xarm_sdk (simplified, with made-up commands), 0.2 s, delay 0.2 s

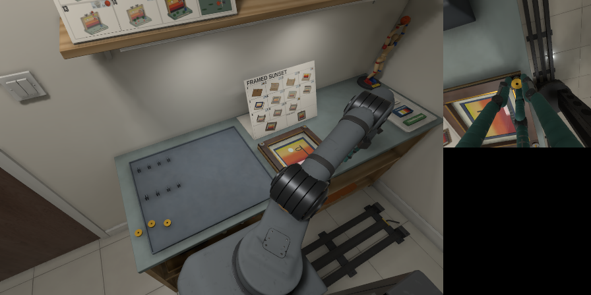R 297 -600 56, 0 0 -100, -88 -48 0, 26. Base. Head -26 50. Camera 9 135 823, 58 -28 -77, -43 -90 0
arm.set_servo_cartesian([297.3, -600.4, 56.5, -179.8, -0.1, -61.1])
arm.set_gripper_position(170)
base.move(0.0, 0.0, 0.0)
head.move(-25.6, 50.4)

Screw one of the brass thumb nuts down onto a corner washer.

arm.set_servo_cartesian([297.4, -600.4, 57.6, -179.8, -0.1, -61.1])
arm.set_gripper_position(238)
head.move(-25.5, 50.4)
